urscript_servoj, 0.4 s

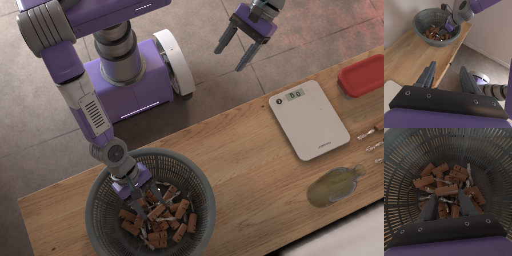R joints -10 68 -21 73 67 9 100, 691 -113 53, 59 17 -79, 30 -95 1, 49. L joints -34 49 -82 103 77 90 45, 484 199 287, 28 -69 -67, -93 -38 0, 58. Torso joints 257. Camera 893 -97 1168, -30 15 -94, 41 91 1
servoj([-0.1783, 1.1939, -0.3619, 1.2777, 1.1734, 0.1528, 1.7465]) # right
rq_move(121) # right
servoj([-0.5954, 0.8508, -1.4286, 1.7955, 1.3422, 1.5728, 0.7872]) # left
rq_move(99) # left
set_torso([0.257])

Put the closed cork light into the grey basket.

servoj([-0.1810, 1.1976, -0.3699, 1.2716, 1.1720, 0.1602, 1.7537]) # right
rq_move(80) # right
